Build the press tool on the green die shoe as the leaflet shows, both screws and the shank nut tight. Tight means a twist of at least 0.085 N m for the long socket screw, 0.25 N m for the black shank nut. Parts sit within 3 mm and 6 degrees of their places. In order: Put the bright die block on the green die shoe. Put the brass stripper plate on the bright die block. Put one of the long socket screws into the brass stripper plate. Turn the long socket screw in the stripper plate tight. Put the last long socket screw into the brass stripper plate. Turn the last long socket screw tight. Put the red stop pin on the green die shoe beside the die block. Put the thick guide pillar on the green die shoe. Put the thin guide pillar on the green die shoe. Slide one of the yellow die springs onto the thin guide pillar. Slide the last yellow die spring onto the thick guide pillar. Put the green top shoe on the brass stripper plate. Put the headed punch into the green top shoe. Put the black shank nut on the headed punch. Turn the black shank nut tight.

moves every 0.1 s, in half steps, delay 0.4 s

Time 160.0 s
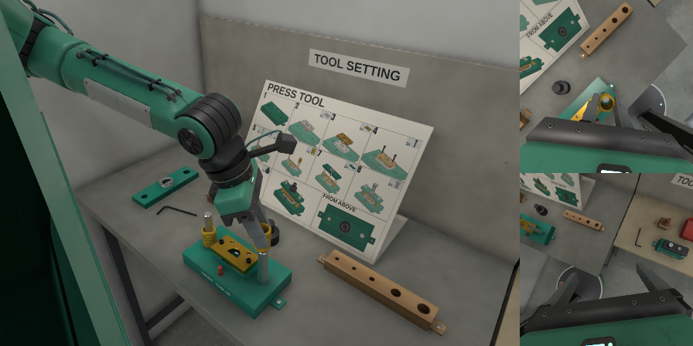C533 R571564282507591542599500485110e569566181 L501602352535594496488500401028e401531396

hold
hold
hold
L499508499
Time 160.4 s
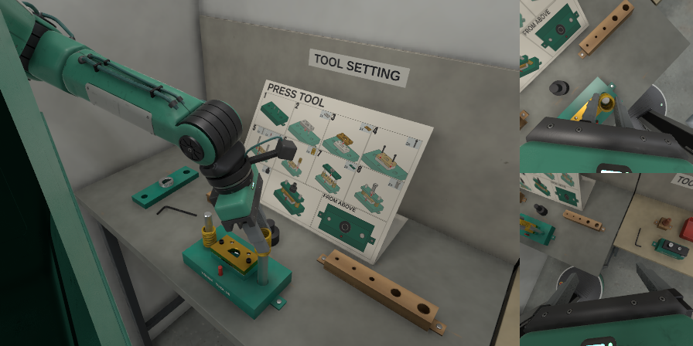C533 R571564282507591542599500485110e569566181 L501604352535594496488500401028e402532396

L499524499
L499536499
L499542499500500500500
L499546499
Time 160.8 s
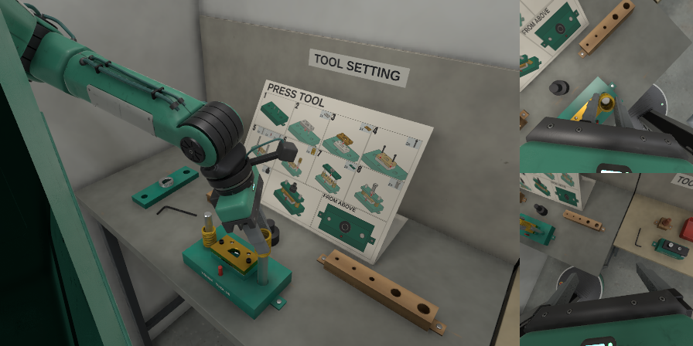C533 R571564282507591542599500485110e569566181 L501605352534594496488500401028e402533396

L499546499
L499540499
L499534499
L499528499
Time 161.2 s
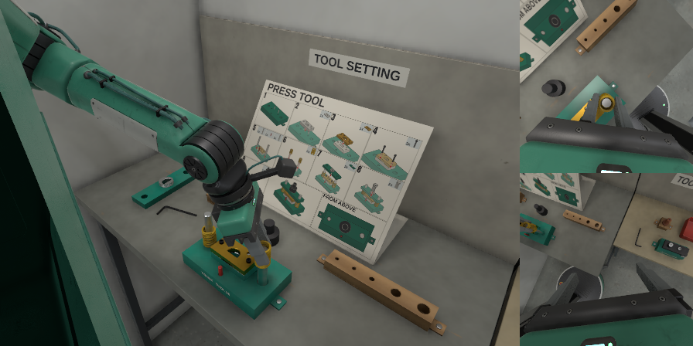C533 R571564282507591542599500485110e569566181 L501613352534594496488500401028e402536395

L499520499500500500500
L499512499
L499504499
hold
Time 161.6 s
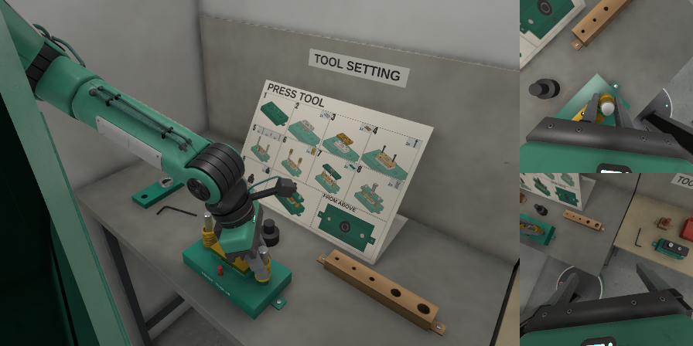C533 R571564282507591542599500485110e569566181 L501622352534594496488500401028e403540393

hold
L499500499500500500511
L499494499
L499474499
L497450500
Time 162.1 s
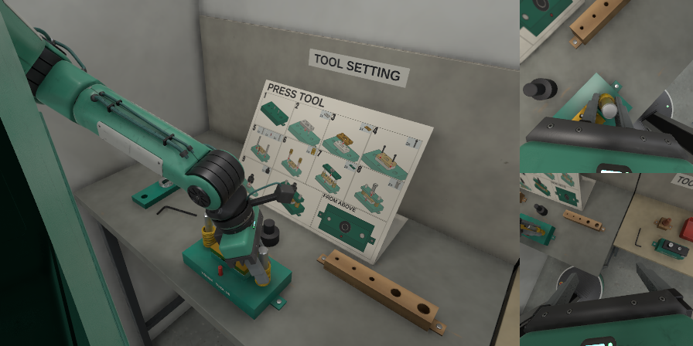C533 R570564282507591542599500485110e569566181 L501624352534594496488500401028e404541392

L493426504500492503500
L489414512500480503503
L475418529500460506500
L463428545499440510503
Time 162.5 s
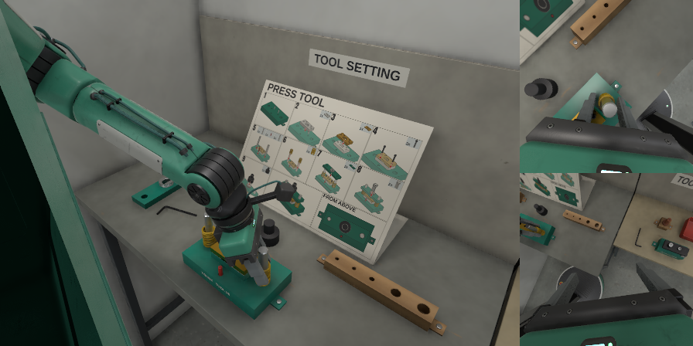C533 R571564282507591542599500485110e569566181 L501622352534594495488500401039e403540393

L458446553496428510500
L456462555496424510503
L453474555496424510500
L455482553495424509503
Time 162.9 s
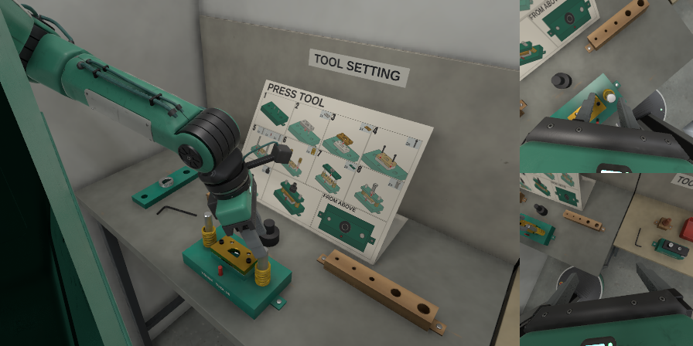C533 R571564282507591542599500485110e569566181 L498606356532595501504500400042e400531396

L455486551493424507500
L455490551490424507500
L453492552490424507500
L455494551490424504505
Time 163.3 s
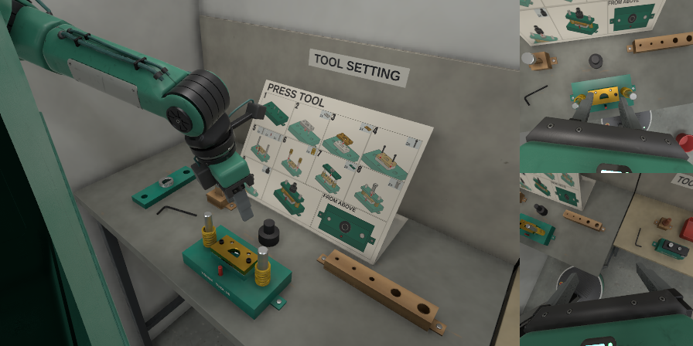C533 R570564282507591542599500485110e569566181 L489597368521597513556499417048e394523396

L455496548490424502500
L456498546490426502503
L459498546489426500500
L460498548490424499503
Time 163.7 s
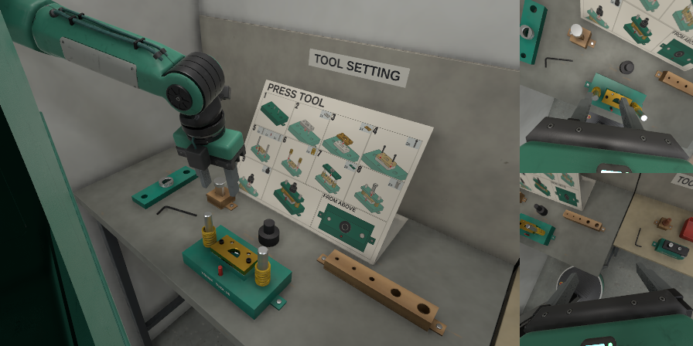C533 R570564282507591542599500485110e569566181 L479595379507599515592500460051e390515396

L459498546490426496500
L459498546490426496503
L460496548491424495500
L462498546493424493503
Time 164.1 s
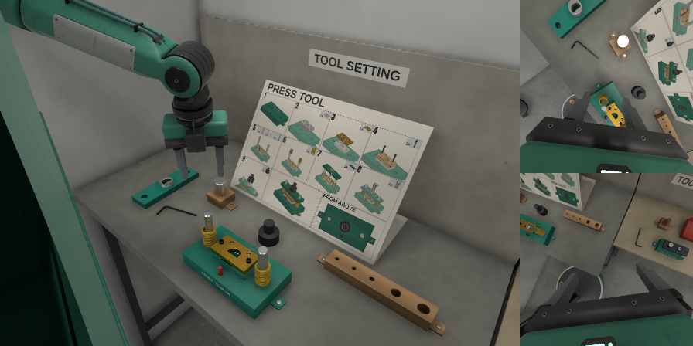C533 R570564282507591542599500485110e569566181 L470594390499600509599500517059e385505396

L462500549491424492500
L462502549493426490500
L462506552496426490500
L463510550498426490505
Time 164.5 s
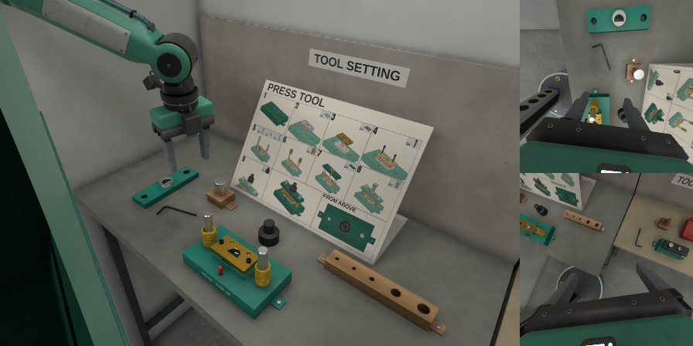C533 R570564282507591542599500485110e569566181 L462594399498600502579500561065e381493394

L463512550500424489500
L462516552500424489503
L460526553501424490500
L462534552503426491500
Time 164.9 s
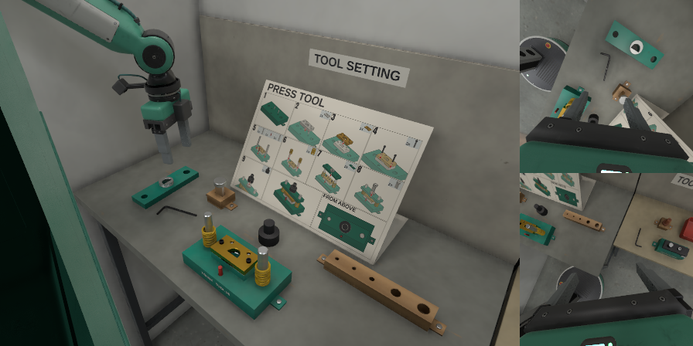C533 R570564282507591542599500485110e569566181 L454595410505600497534501594068e378484392

L466544548505432491500
L467552543504440493503
L474556533503452494500
L479560525504462496500
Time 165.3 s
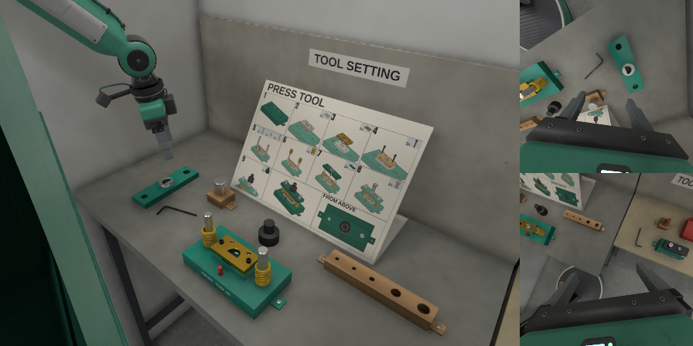C533 R570564282507591542599500485110e569566181 L444600423514599504470500595076e378480391

L486560514504476498500
L492558509503486500500
L496552504501492499500
L497546500501496499500
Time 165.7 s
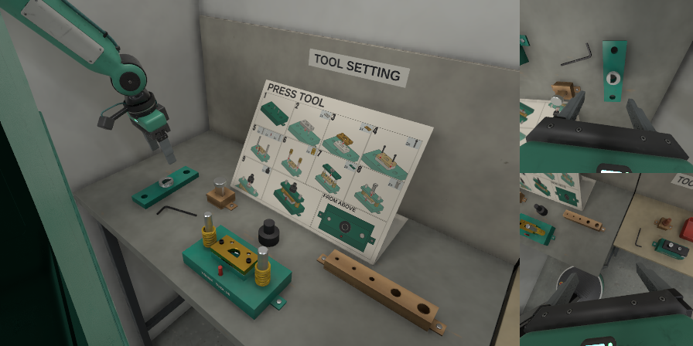C533 R570564282507591542599500485110e569566181 L437611433515598513431501573079e379486392

L499526499
hold
L500496497
hold
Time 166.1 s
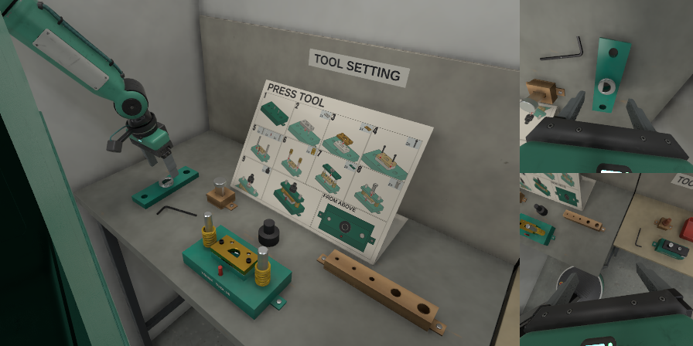C533 R570564282507591542599500485110e569566181 L435624436514598517422501563079e380497394

hold
hold
L500516494500500500497
L501536493501498501491
L501542493
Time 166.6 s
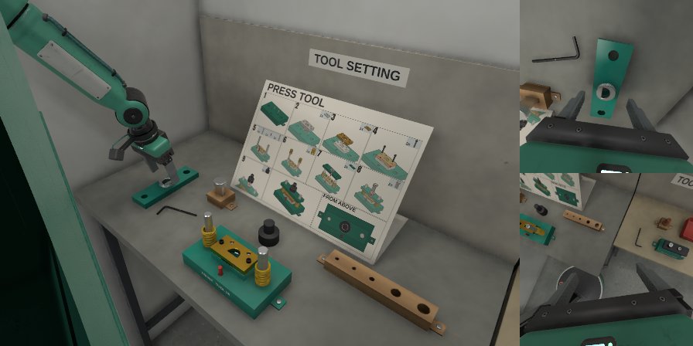C533 R570564282507591542599500485110e569566181 L435628436514598517422500563079e381500394

L500532497
L499516499
L500504497
hold
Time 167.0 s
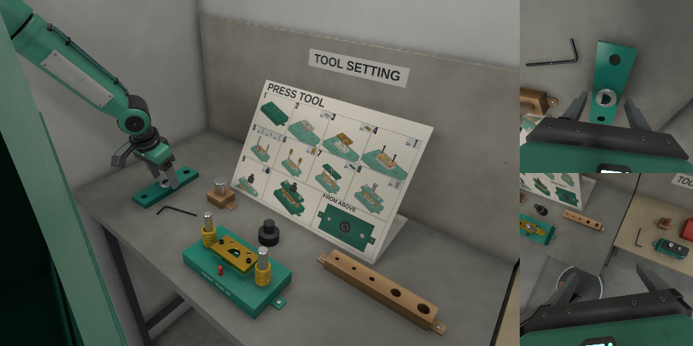C533 R570564282507591542599500485110e569566181 L435633435513598518422500562070e382504394

L500496497501500499471
hold
hold
hold
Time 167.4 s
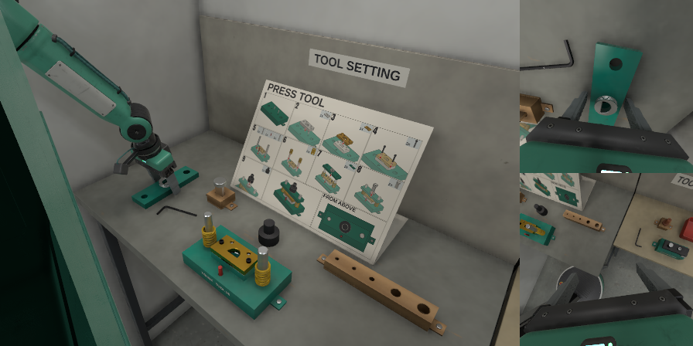C533 R570564282507591542599500485110e569566181 L435637435513598518422500562070e383508394

hold
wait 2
L501474496500502500500
L503450491500504500500
L516420480500514500500
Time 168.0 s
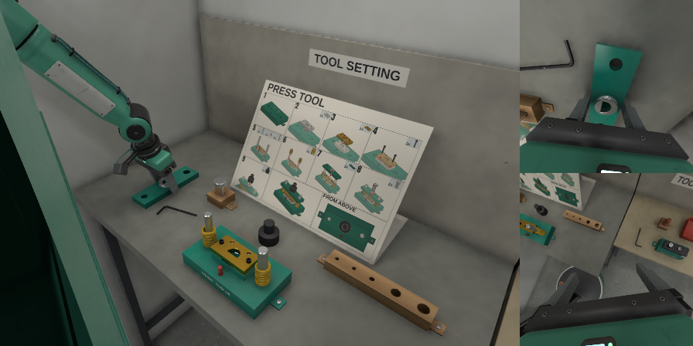C533 R570564282507591542599500485110e569566181 L435637435514597518422500562056e383508394

L529398458501524499500
L541404440501536499500
L548420427501544501500
L556438421500548500500
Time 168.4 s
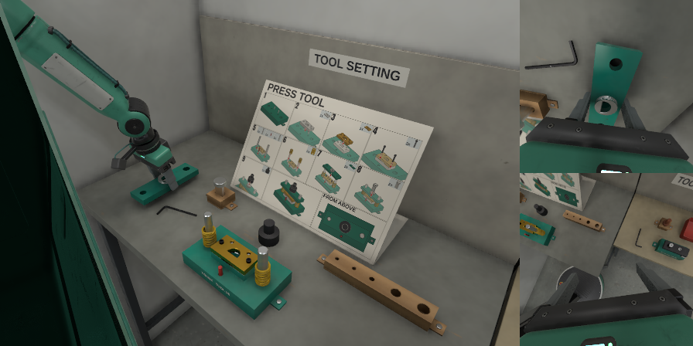C533 R570564283507591542599500485110e569566181 L435633435514598517422500563056e382504394

L559444418501552499500
L559450415501554499500
L560454414501554499500
L560458411501554499500
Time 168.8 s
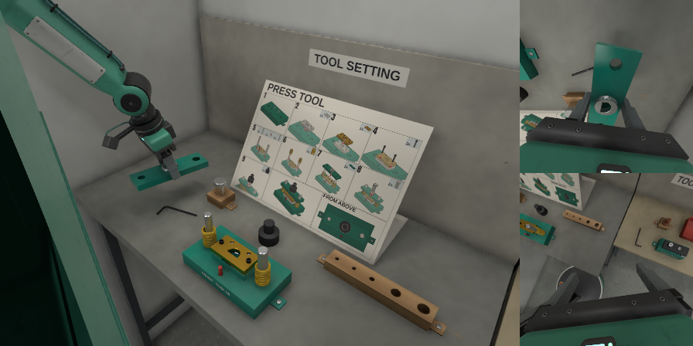C533 R570564282507591542599500485110e569566181 L445615422518598512444500583056e379490393

L560462411501554499500
L560464411500552500500
L556468415499552499500
L554470417499550499500
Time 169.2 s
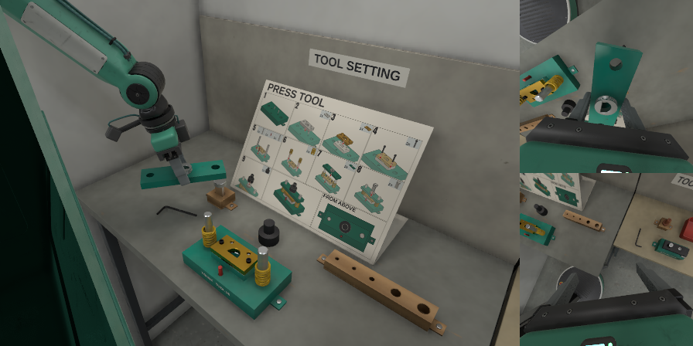C533 R570564282507591542599500485110e569566181 L458606404521598504481500598056e379488393

L552474419501548499500
L550478424501546499500
L548486427499544499500e533566509
L545496432499542499500e540570507
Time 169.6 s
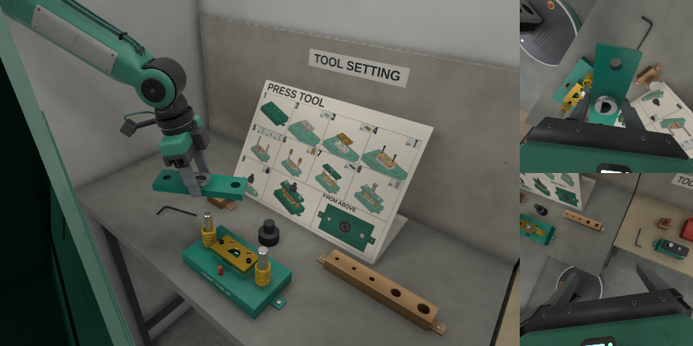C533 R571564282507591542599500485110e569566181 L470601386521598495521501598056e381495394

L538506440501536499500e541572503
L524520457500524500500e533558501
L514528477499512499500e524538498
L503516491e511518497
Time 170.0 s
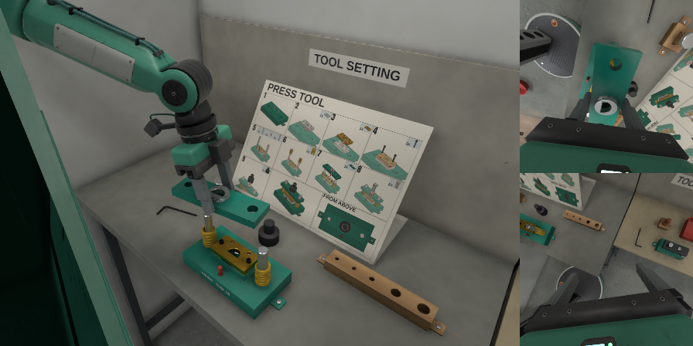C533 R570564282507591542599500485110e569566181 L482599371518598488553501585056e386509396

L497500494e504504498
Le503500500
hold
hold
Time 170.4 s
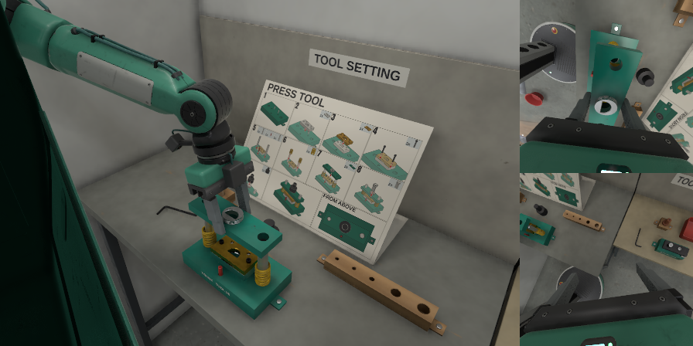C533 R571564282507591542599500485110e569566181 L487605364516598485566501575056e393522396

hold
hold
L498490496
hold
hold
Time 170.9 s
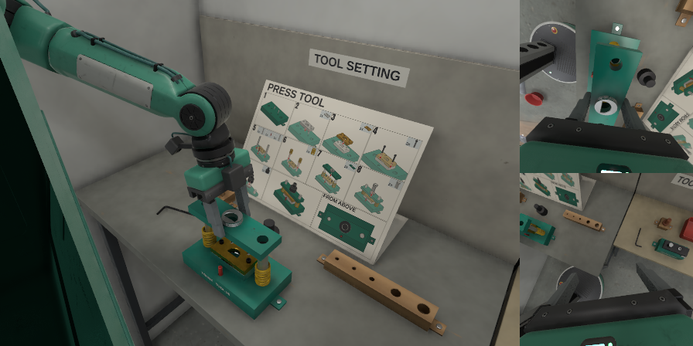C533 R570564282507591542599500485110e569566181 L487605364516598485566501575056e393522396

L500490497
hold
L500492497
L498496496500502497500
L497500497
L497502497
L500502497
L500500497
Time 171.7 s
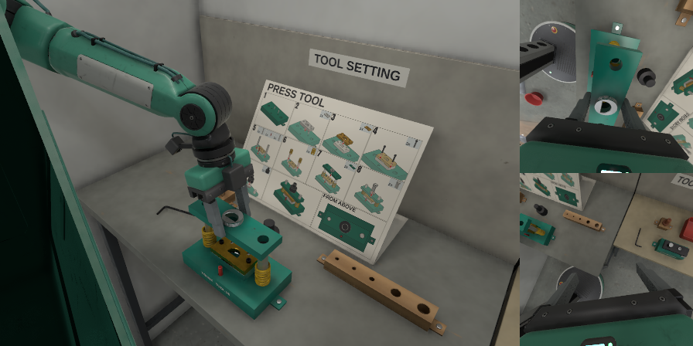C533 R571564282507591542599500485110e569566181 L487605364516597485566501575056e393522396

L497500497
L497500497
L498498496
hold
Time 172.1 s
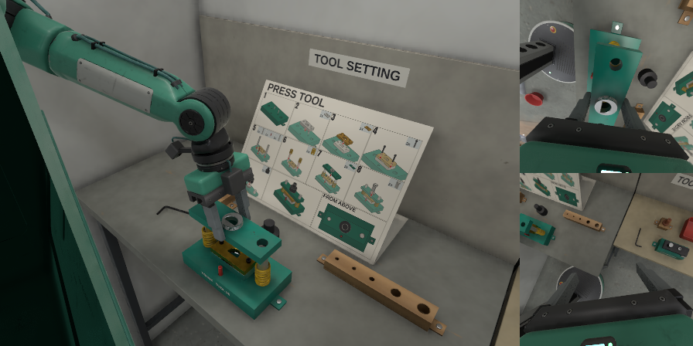C533 R570564282507591542599500485110e569566181 L487607363517597484567500575056e393523395

hold
hold
L499498499
L499508499
